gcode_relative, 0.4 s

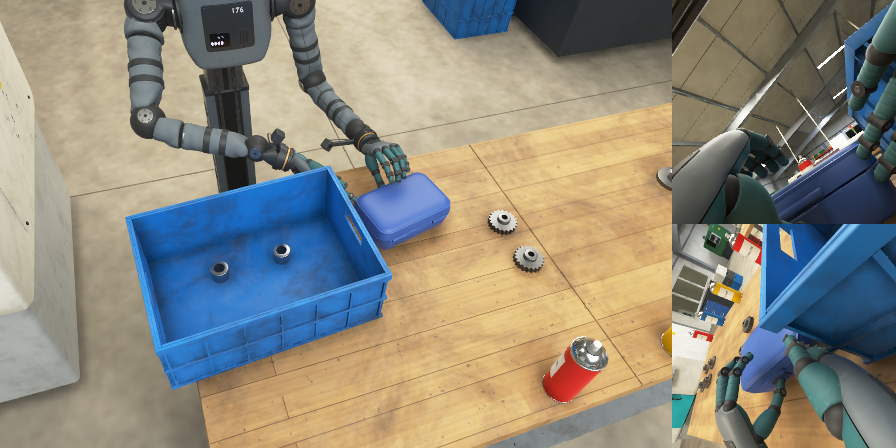R 471 198 92, -15 99 -3, 88 11 -47, 28, tips 55 104 74, 26 141 101, 5 153 102, -18 144 97, -40 123 85. L 542 282 70, 91 5 -41, -41 -2 -91, 63, tips 15 -8 124, 21 -85 126, 4 -86 125, -12 -86 122, -28 -88 109. Camera 1353 -189 1020, -59 25 -77, 33 94 5

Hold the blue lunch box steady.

T1 G91 G1 X0.7 Y0.7 Z0.3 A0.0 B0.0 C0.0 S28.2
T2 G91 G1 X3.4 Y0.4 Z-0.7 A0.0 B0.0 C0.0 S62.6
